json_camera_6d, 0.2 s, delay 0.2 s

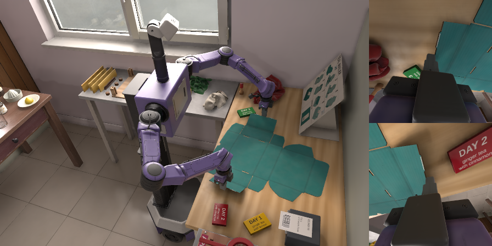R 190 314 1366, 10 76 65, -52 59 -62, 0. L 497 -53 1724, 13 72 68, -51 64 -58, 0. Base. Camera 1219, -11 -74 -66
{"right": {"position": [0.190, 0.314, 1.366], "rotation": [0.850, 0.275, -0.450, -0.518, 0.591, -0.618], "gripper": 0.000}, "left": {"position": [0.497, -0.053, 1.724], "rotation": [0.850, 0.273, -0.450, -0.510, 0.636, -0.579], "gripper": 0.000}, "base": [0.000, 0.000, 0.000]}

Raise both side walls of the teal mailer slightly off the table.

{"right": {"position": [0.202, 0.282, 1.363], "rotation": [0.849, 0.273, -0.453, -0.517, 0.609, -0.602], "gripper": 0.000}, "left": {"position": [0.484, -0.055, 1.693], "rotation": [0.849, 0.276, -0.452, -0.517, 0.615, -0.595], "gripper": 0.000}, "base": [0.000, 0.000, -0.001]}
